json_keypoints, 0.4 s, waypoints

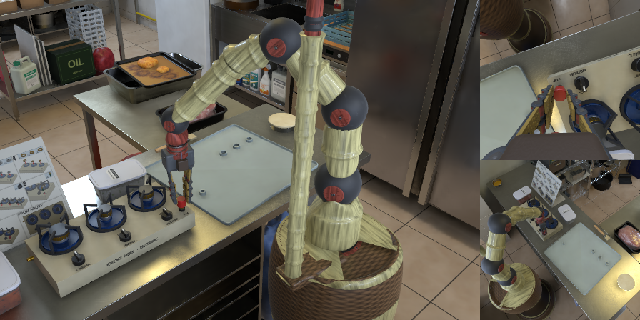R 427 293 1006, 0 0 -100, 12 99 0, 28. Camera -733 832 1960, 70 -46 -54, -55 -84 1
{"arm": {"points": [426.4, 292.6, 1126.0, 423.6, 268.8, 1006.0, 429.6, 316.4, 1006.0]}}

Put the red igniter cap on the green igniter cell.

{"arm": {"points": [426.3, 292.5, 1115.8, 424.1, 272.6, 995.8, 429.1, 312.4, 995.8]}}
